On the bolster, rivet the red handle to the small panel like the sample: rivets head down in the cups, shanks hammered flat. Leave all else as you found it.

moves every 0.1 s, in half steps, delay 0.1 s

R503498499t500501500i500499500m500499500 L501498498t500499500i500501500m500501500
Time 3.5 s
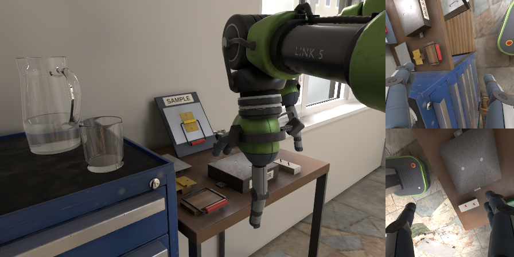C516 R557556422500600500469500595126t500425646i512574647m488574647e604473375 L519555360485588546527548416126t500575645i512426647m488426647e549496267

R515502506504510500500t500509500i500491500m500491500 L505496512502512501500t500495500i500505500m500505500
R535506516510528498500t500512500i500488500m500488500 L511490535505528503500
R561510522517548498500t500511500i500489500m500489500 L520482558511548506500t500495500i500505500m500505500
R580510523520564497500t500510499i500490499m500490499 L527476575512564506500t500496501i500503501m500503501
R596506518520572497500t500511500i500489500m500489500 L531472579512574508500t500486504i500511503m500511503
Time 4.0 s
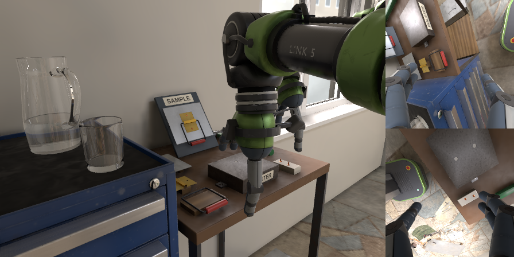C516 R563557425502600506487494599107t500437646i512561647m488561647e609477373 L521553367493586551510552415120t500570646i512432647m488432647e547497269

R602498508519576498500t500511500i500489500m500489500 L534470578511578510500t500495501i500504501m500504501
R604490495516578499500t500512500i500488500m500488500 L536470575511578510500t500489502i500509502m500509502
R604482482512580502500t500511500i500489500m500489500 L537470568510578512500t500506498i500495498m500495498
R601474469510580503500t500511500i500489500m500489500 L538470562507580513500t500507498
R601466457507580504500t500511500i500488500m500488500 L538470558506580514500
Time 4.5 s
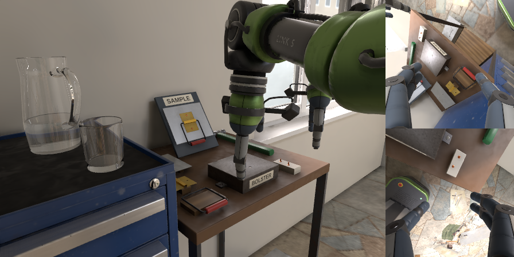C516 R585556425509598515543483589074t500454646i512545647m488545647e627491359 L528547384518582554460556428107t500562648i512438648m488438648e543499280

R596458444504580505500t500512500i500488500m500488500 L536470552504578518500
R591450432501580507500t500512500i500488500m500488500 L533470549502578519500
R584440420499580511500t500512500i500488500m500488500 L532468543501578521500
R577432412497580514500t500513500i500488500m500488500 L527468539500578522500
R568424402494578515500t500513500i500487500m500487500 L524468537500576522500
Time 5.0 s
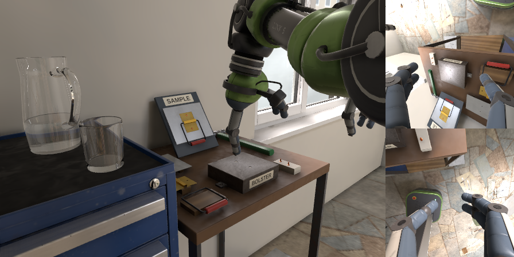C516 R605546412511599510586485549041t500470646i512529647m488529647e641499337 L536541394535585539420549466118t500568646i512433647m488433647e541499293

R560416396492576516500t500513500i500487500m500487500 L520466535497576523500
R547416400491566518500t500505499i500496499m500496499 L517466533495574527500
R534422412492556516500t500515494i500488496m500488496 L514464534494574529500
R520444436494538512500t500504499i500496499m500496499 L509462534493574530500
R509468464496522507500t500514495i500489497m500489497 L505460534492574532500
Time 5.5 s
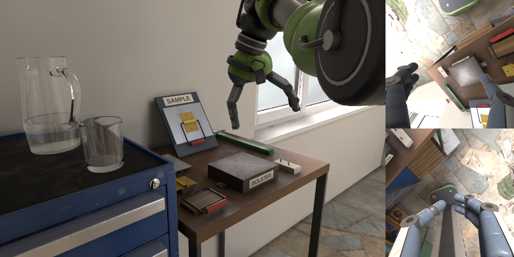C516 R615529392502600501600498501009t500487643i512514645m488514645e649499312 L540534402534593516406532515118t500568646i512433647m488433647e540498305

Rt500496503i500501502m500501502 L501456532492572534500
Rt500505499i500496499m500496499 L499452533492568534500
Rt500493503i500504502m500504502 L496454529492560532500
L495458527492552528500
L495470518494536520500
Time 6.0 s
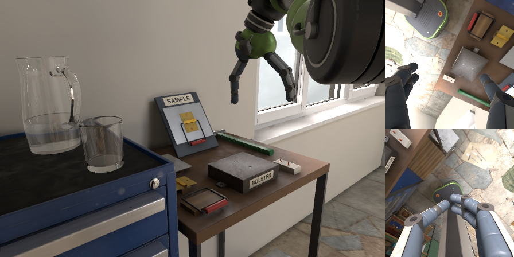C516 R616526389499600500600501495003t500490644i512510645m488510645e649498308 L540525409514599497420513558118t500568646i512433647m488433647e542496317

L496482507496520512500
hold
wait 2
L501500498
hold
hold
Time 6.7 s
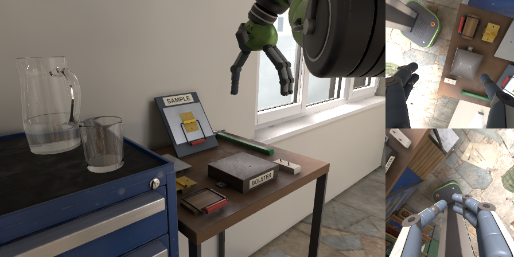C516 R616526389500600500600501495010t500486645i512513646m488513646e649498308 L539522411506600494427509568118t500568646i512433647m488433647e543495321

hold
B500499501
B503496507
B507489518
R503500499 B512482531
B516475542
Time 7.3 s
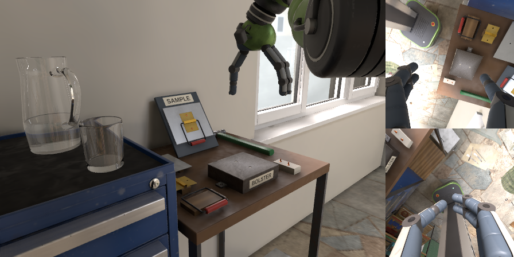C516 R615526391500600500600500497010t500486645i512513646m488513646e650498311 L537522410506600494425509566118t500568646i512433647m488433647e544495322

B520469552
B524464561
B527461568
B529458573
B530457576
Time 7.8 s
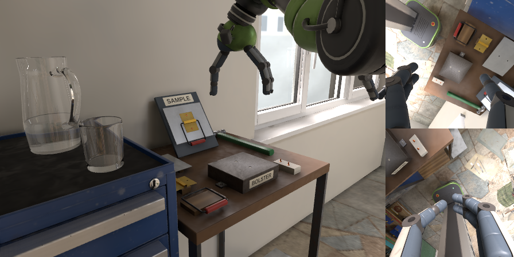C516 R606526409499600500598501518010t500486645i512513646m488513646e657498337 L526522412507600496413509549118t500568646i512433647m488433647e550495326

B531457577
B530457576
B529458573
B527461567
B524466560
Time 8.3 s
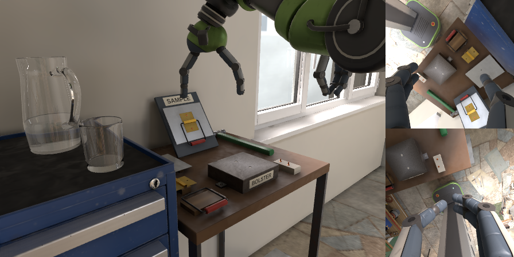C516 R587526430500600500589501545010t500486645i512513646m488513646e657498376 L510522411508600498403509523118t500568646i512433647m488433647e557495335

R499498494 B519471551
B515476541
B511483530
B507490518
hold
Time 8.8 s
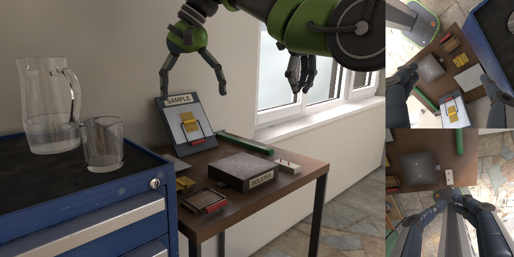C516 R573526440500600500580501560010t500486645i512513646m488513646e651498399 L500522407509600499401509505118t500568646i512433647m488433647e561495340

hold
hold
hold
hold
hold
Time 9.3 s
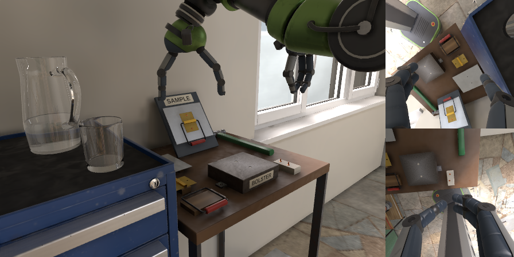C516 R572526440499600500579500561010t500486645i512513646m488513646e650498400 L499522406509600500400509504118t500568646i512433647m488433647e561495341

hold
R502506499e500508500 L502506499e500508500
R503518497e500520500 L503518497e500520500
R503534497e500536500 L503534497e500536500
R501546497e500546500 L501546497e500546500
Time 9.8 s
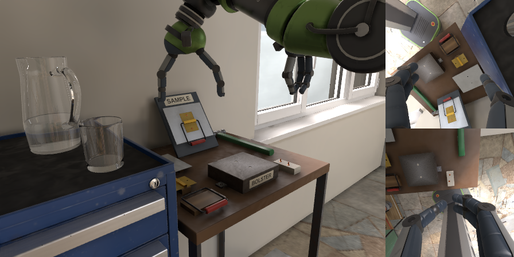C516 R572528441499600500579501561010t500486645i512513646m488513646e650499400 L499524407509600499400509504118t500568646i512433647m488433647e561496341

R501558497e502550499 L501558497e501552497
R500560500e502552499 L502560499e501552497
R502560499e502552499 L502560499e501552497
R502552499e500552500 L502552499e500552500
R501550497e500552500 L501550497e498552501
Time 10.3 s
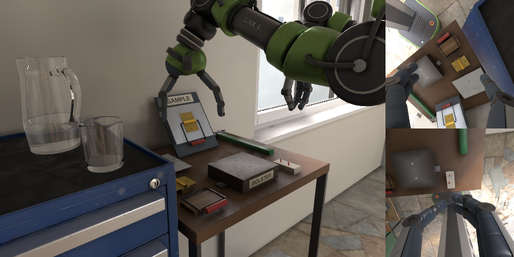C516 R572539440500600500579500561010t500486645i512513646m488513646e651509400 L499536407509600499400509504118t500568646i512433647m488433647e561506341

R501550497e498552501 L501548497e498552501
R501552497e498552501 L501550497e498552501
R502552499e498552501 L502552499e498552501
R502550499e498552501 L502548499e498552501
R502548499e498552501 L502548499e499552503
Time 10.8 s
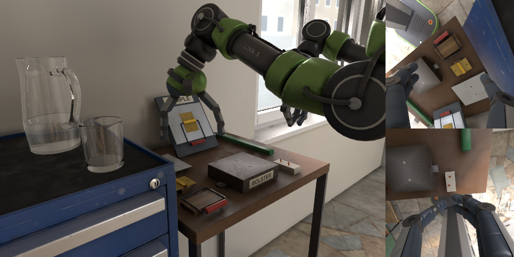C516 R572551440500600500579501561010t500486645i512513646m488513646e651520400 L499547407509600499400509504118t500568646i512433647m488433647e561518341

R501550497e498552501 L501550497e498552501
R501552497e498552501 L501552497e498552501
R501550497e498552501 L501550497e498552501
R501550497e498552501 L500550500e498552501
R502548499e498552501 L500548500e499552503
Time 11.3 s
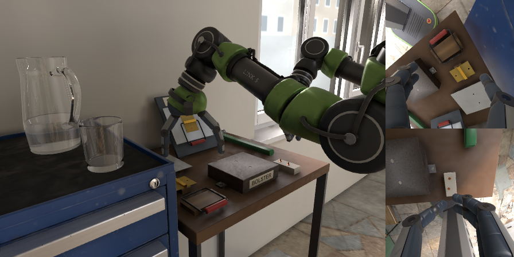C516 R572562440500600500579501561010t500486645i512513646m488513646e651532400 L500558407509600499400509504118t500568646i512433647m488433647e561529341

R500542500e497554503 L502542499e497552503
R500532500e495548504 L501532497e497544503
hold
hold
hold
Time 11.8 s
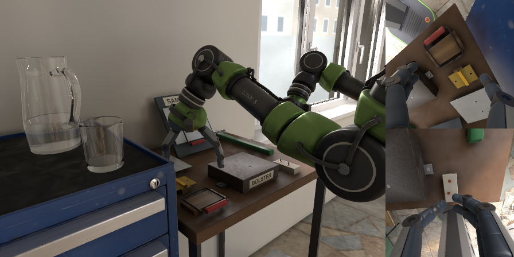C516 R572570440499600500579501561010t500486645i512513646m488513646e650542400 L499566407509600499400509504118t500568646i512433647m488433647e561539341

hold
R502524495
R503546492
R503558490
R501552493
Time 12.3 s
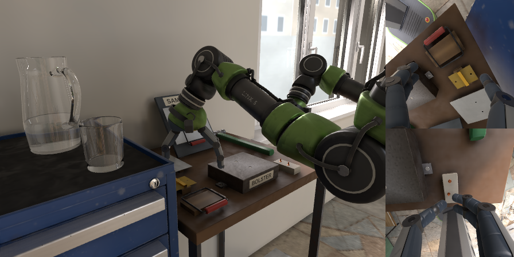C516 R572574440500600500579501561010t500486645i512513646m488513646e651542399 L499566407509600499400509504118t500568646i512433647m488433647e561539341

R502534495
hold
R502504499
hold
hold
hold
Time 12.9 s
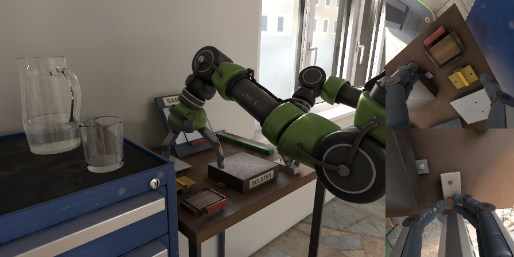C516 R572580439500600500579500561009t500486645i512513647m488513647e653541398 L499566407509600499400509504118t500568646i512433647m488433647e561539341

hold
Ri500501501m500501501
hold
hold
R500500500i500502501m500502501
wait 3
Rt500503500i500496500m500496500
Rt500504500i500495500m500495500
Rt500504500
Rt500504500i500494500m500495500
Rt500504500i500495500m500495500
Rt500504500
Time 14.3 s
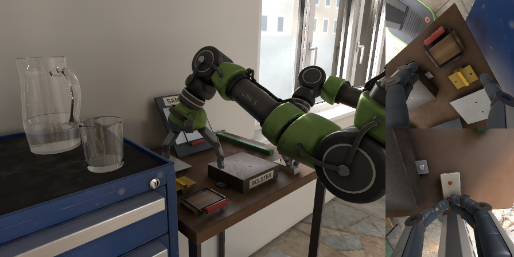C516 R572580439500600500579500561001t500490645i512508647m488508647e653541398 L499566407509600499400509504118t500568646i512433647m488433647e561539341

R501500497t500501499i500498499m500499499
Rt500503498i500497498m500498498
hold
Rt500504499i500496499m500498500
Rm500498500
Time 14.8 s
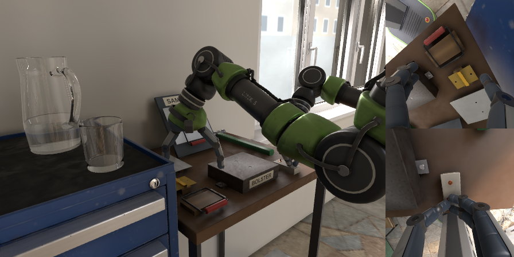C516 R572580439500600500579500561000t500493644i512506646m488504645e653541398 L499567407509600499400509504118t500568646i512433647m488433647e561539341

hold
hold
hold
R499476498
R494454496t500502499
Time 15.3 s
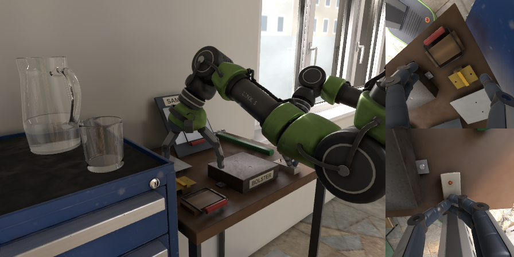C516 R572580439500600500579500561000t500493645i512506647m488504646e653541398 L499566407509600499400509504118t500568646i512433647m488433647e561539341

R467444488
R439452477
R414470468499498498500
R401486463
R395500459m500499500
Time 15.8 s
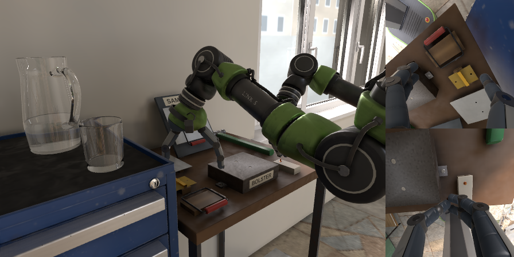C516 R561571436500600500579500561000t500493645i512506647m488504646e647543404 L499566407509600499400509504118t500568646i512433647m488433647e561539341

R398506457
R416514459
R440518464
R467516477
hold
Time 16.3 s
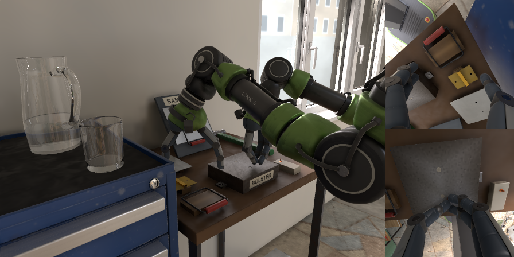C516 R543574428501600500579499562000t500493645i512506647m488504646e635544412 L499567407509600499400509504118t500568646i512433647m488433647e561539341

R497502497
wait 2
R499500498
R498502496
R496502495
R498502496
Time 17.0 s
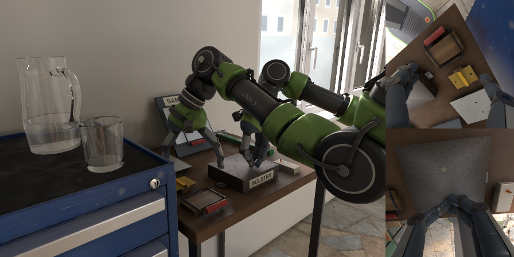C516 R541575427500600500579500562000t500493645i512506647m488504646e634544412 L499567407509600499400509504118t500568646i512433647m488433647e561539341

R498502496
hold
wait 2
R502498499
Rt500501500i500497499
Ri500499500m500499500
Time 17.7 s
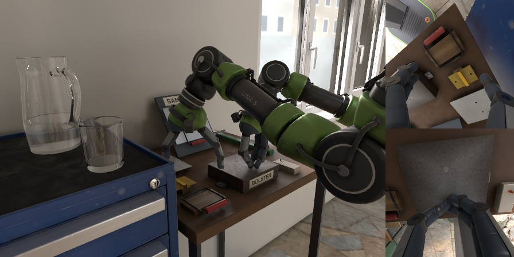C516 R541575426500600500579500562000t500493645i512506647m488504646e634544412 L499567407509600499400509504118t500568646i512433647m488433647e561539341

Rt500499500i500501500m500501500
Rt500498500i500502500m500503500
Rt500496500i500504500m500504500
Rt500495500i500505500m500505500
Rt500495500i500506500m500507501
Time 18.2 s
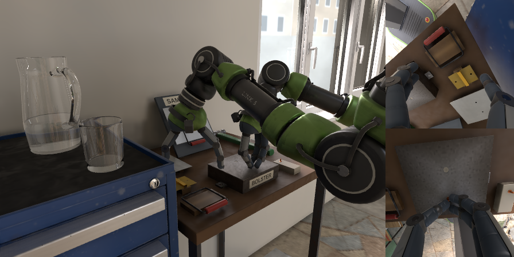C516 R541575426500600500579500562000t500491645i512508647m488505646e634544412 L499567407509600499400509504118t500568646i512433647m488433647e561539341

Rm500506500
hold
hold
hold
hold
